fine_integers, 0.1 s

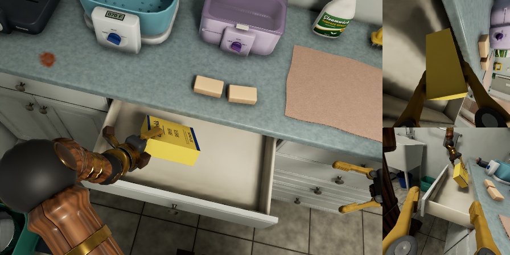R 450 -106 960, -15 96 -23, 99 15 1, 100. L 484 402 876, 69 -33 -64, 62 -19 76, 54. Camera 164 307 1686, 43 0 -90, 21 -97 10
45020,-10563,95986,-12463,-14617,-9971,10000,48446,40155,87576,19056,13353,5349,5449

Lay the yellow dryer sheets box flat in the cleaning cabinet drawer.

44993,-10584,95988,-12475,-14623,-9981,10000,48405,40053,87733,18988,13325,5345,4511
